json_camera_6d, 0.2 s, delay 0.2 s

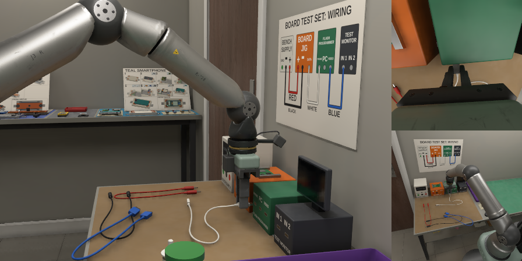R 110 168 937, 1 99 16, 18 16 -97, 15. Camera 365, 0 -99 -16
{"arm": {"position": [0.110, 0.168, 0.937], "rotation": [0.984, -0.038, 0.173, 0.177, 0.157, -0.972], "gripper": 0.015}}

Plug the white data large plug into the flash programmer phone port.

{"arm": {"position": [0.114, 0.168, 0.939], "rotation": [0.984, -0.034, 0.174, 0.177, 0.189, -0.966], "gripper": 0.008}}
